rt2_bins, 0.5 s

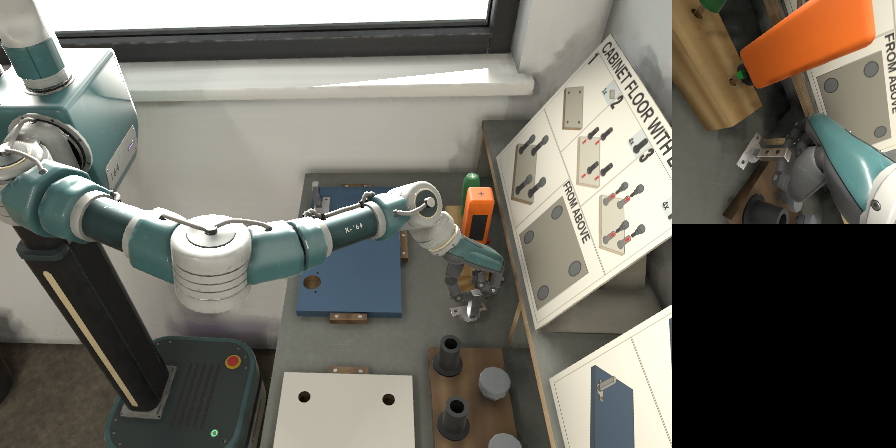R 749 -141 97, 12 -41 -91, 96 29 -1, 5, tips 18 32 107, 18 60 108, 6 45 62, -10 43 55, -22 42 51. Base. Camera 608 -721 851, -11 70 -70, 99 10 -6

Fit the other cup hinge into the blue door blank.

0 84 138 133 126 134 63 255 128 128 128 128 128 128 128 128 128 128 128 128 128 128 128 128 128 128
